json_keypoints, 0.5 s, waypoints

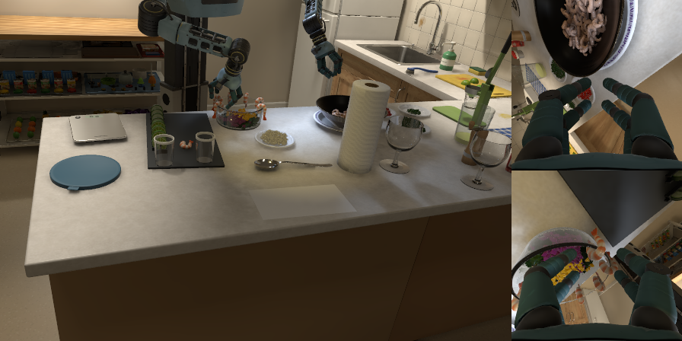R 394 -208 1019, -44 12 -89, -85 -38 37, 54, tips 19 -35 131, 19 35 132, -19 35 131, -19 -35 131. L 511 308 1073, 57 12 -81, -80 -13 -58, 15, tips 19 16 131, 19 -15 131, -19 -16 131, -19 15 131. Base. Camera 1549 -1264 1570, -59 65 -47, 71 70 9
{"right": {"points": [446.8, -222.2, 1125.9, 425.5, -193.9, 1005.4, 362.8, -222.2, 1032.5], "thumb": [18.5, -35.1, 131.3], "index": [18.6, 35.1, 131.6], "middle": [-18.6, 34.7, 130.9], "ring": [-18.6, -34.6, 130.9]}, "left": {"points": [442.5, 293.4, 1170.3, 497.1, 305.7, 1062.7, 524.9, 310.3, 1082.9], "thumb": [18.5, 15.7, 131.1], "index": [18.6, -15.1, 131.2], "middle": [-18.6, -15.7, 131.0], "ring": [-18.6, 15.3, 130.8]}, "base": [0.0, 0.0, 0.000]}

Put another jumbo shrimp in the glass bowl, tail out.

{"right": {"points": [471.5, -395.3, 1131.2, 493.9, -395.1, 1007.6, 420.5, -388.2, 1016.6], "thumb": [18.5, -35.5, 131.2], "index": [18.6, 36.3, 131.6], "middle": [-18.6, 34.0, 131.1], "ring": [-18.6, -35.1, 130.9]}, "left": {"points": [442.2, 292.3, 1170.7, 496.8, 304.7, 1063.1, 524.5, 309.3, 1083.3], "thumb": [18.5, 16.0, 131.2], "index": [18.6, -15.5, 131.0], "middle": [-18.6, -15.8, 130.9], "ring": [-18.6, 15.7, 130.7]}, "base": [0.1, 0.1, 0.000]}
